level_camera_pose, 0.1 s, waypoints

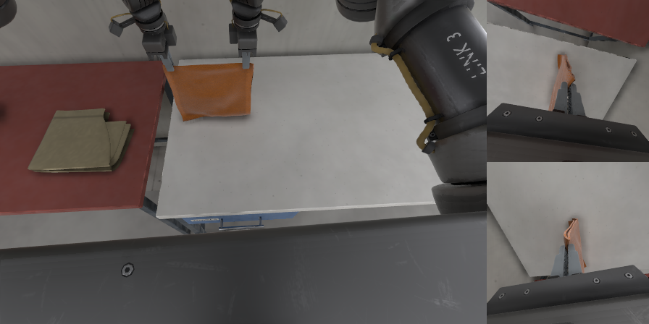R 8 399 558, 0 99 14, 5 14 -99, 4. L -223 399 545, -1 99 14, -5 -14 99, 4. Base. Camera 1442, 0 88 47, 100 0 0
R502600389500599514505514401004 L444600386499599514495486599004 B500500500

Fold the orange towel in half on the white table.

R502600389500599514505514401000 L444600386500599513495487599000
